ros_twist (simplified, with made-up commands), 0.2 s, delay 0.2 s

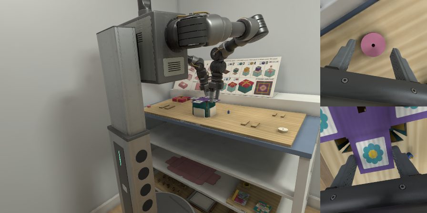R 484 -65 127, -1 12 -99, 99 13 0, 64. L 700 140 71, 20 -14 -97, -57 -82 0, 64. Base. Camera -465 -725 416, 59 76 -27, 78 -62 -8

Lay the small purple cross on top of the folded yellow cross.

right_twist: {linear: {x: 0.003, y: 0.000, z: 0.019}, angular: {x: 0.00, y: 0.00, z: 0.00}}
right_gripper: {position: 0.079}
left_twist: {linear: {x: 0.000, y: 0.000, z: 0.000}, angular: {x: 0.00, y: 0.00, z: 0.00}}
left_gripper: {position: 0.064}
cmd_vel: {linear: {x: 0.000, y: 0.000}, angular: {z: 0.00}}
